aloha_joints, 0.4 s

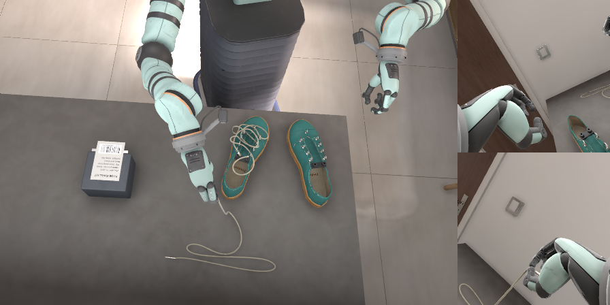R joints 61 36 -2 75 53 -75 43, 724 -296 292, 45 22 -86, 89 -14 43, 0, tips 15 31 90, 16 43 92, 6 37 55. L joints 64 53 -36 113 64 -82 91, 582 119 274, 32 -34 -88, -94 1 -34, 7, tips 15 -25 90, 15 -54 92, 5 -36 62. Torso joints 249. Base. Camera 917 -356 1014, -36 14 -92, 23 97 6
[1.109, 0.929, -0.632, 1.970, 1.121, -1.432, 1.584, 0.09, 0.015, -0.025, 0.090, 0.015, -0.054, 0.092, 0.005, -0.036, 0.062, 1.065, 0.633, -0.034, 1.307, 0.929, -1.306, 0.746, 0.00, 0.015, 0.031, 0.090, 0.016, 0.043, 0.092, 0.006, 0.037, 0.055, 0.249, 0.000, 0.000, 0.000]

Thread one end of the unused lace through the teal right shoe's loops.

[1.109, 0.929, -0.632, 1.970, 1.122, -1.432, 1.584, 0.09, 0.015, -0.025, 0.090, 0.014, -0.053, 0.092, 0.005, -0.036, 0.061, 1.188, 0.605, -0.056, 1.374, 0.905, -1.324, 0.773, 0.00, 0.015, 0.035, 0.089, 0.017, 0.040, 0.090, 0.006, 0.037, 0.056, 0.249, 0.000, 0.000, 0.000]
